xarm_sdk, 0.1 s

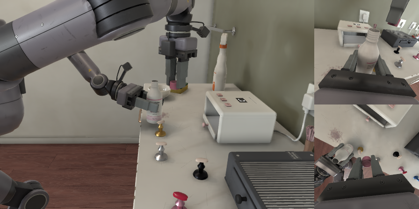R 490 -325 177, 0 1 -100, 5 -100 -1, 28. L 500 -235 80, 51 -83 -21, -85 -52 0, 49. Camera 43 -771 357, 60 71 -37, 76 -64 1
right.set_servo_cartesian([490.0, -324.9, 177.1, -179.6, 0.0, 2.8])
right.set_gripper_position(249)
left.set_servo_cartesian([499.6, -235.2, 79.7, 179.1, -77.6, -57.7])
left.set_gripper_position(444)

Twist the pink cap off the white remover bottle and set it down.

right.set_servo_cartesian([489.7, -358.0, 133.1, -180.0, -0.3, -2.2])
right.set_gripper_position(160)
left.set_servo_cartesian([521.1, -234.9, 76.7, 179.6, -77.7, -58.1])
left.set_gripper_position(402)
